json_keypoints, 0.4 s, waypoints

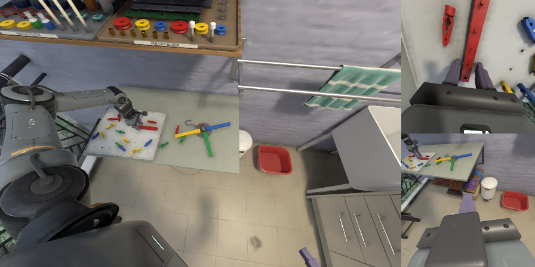R 310 -327 229, 49 76 -43, 84 -55 0, 0. L 299 648 31, 0 0 -100, -84 -54 0, 36. Base. Camera 209 40 808, 35 29 -89, 63 -77 0
{"right": {"points": [250.5, -417.5, 280.5, 301.2, -321.3, 228.8, 318.0, -332.2, 228.8]}, "left": {"points": [299.6, 647.5, 151.1, 275.8, 632.6, 31.1, 322.8, 662.5, 31.0]}, "base": [0.0, 0.0, 0.000]}

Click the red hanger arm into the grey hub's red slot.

{"right": {"points": [250.2, -417.7, 280.7, 301.0, -321.5, 229.1, 317.7, -332.4, 229.0]}, "left": {"points": [299.2, 647.7, 139.1, 275.5, 633.0, 19.2, 322.5, 662.9, 19.1]}, "base": [0.1, -0.1, 0.000]}
